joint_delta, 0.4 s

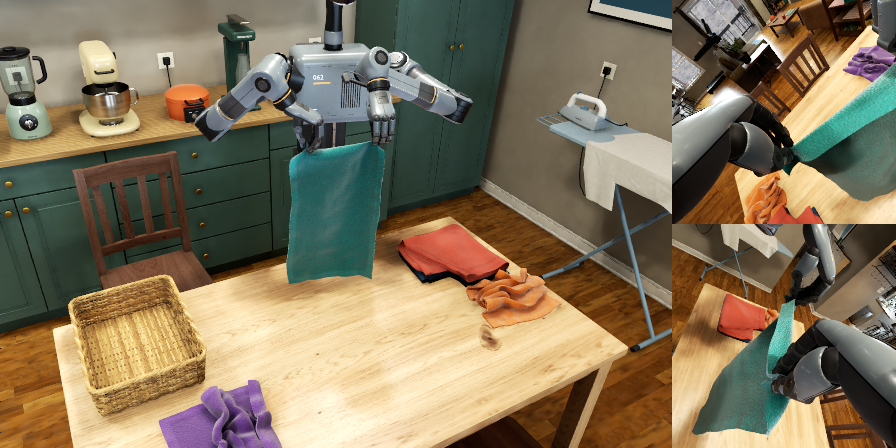R joints 45 54 -8 111 100 -99 -23, 516 -180 1279, 0 1 -100, 19 98 1, 1, tips 17 35 125, 24 52 125, 6 53 127, -13 48 121. L joints 67 41 -45 125 50 -109 77, 514 18 1279, 2 0 -100, -100 1 -2, 0, tips 17 -44 122, 25 -58 122, 6 -53 127, -13 -51 121. Torso joints 797. Base. Camera 1932 -468 1915, -82 22 -53, 24 97 3

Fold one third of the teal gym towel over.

R497503504506503499503499t504537482i498480491m500485492r500499499 L500499501505501496503500t504472484i500511496m500515492r500500500 B501500503
